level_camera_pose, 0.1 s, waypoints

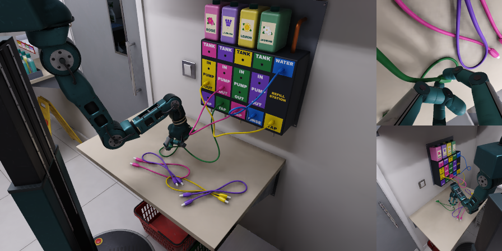R -93 762 950, -34 93 15, -89 -37 27, 23, tips 0 29 106, 14 8 150, -12 7 150. Base. Camera 1713, -1 56 83, 100 2 0
R477691488466593515411463527023t500500500i500500500m500500500 B500500500

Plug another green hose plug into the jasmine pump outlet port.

R478684489478595523413470539009t500500498i478487485m521487485
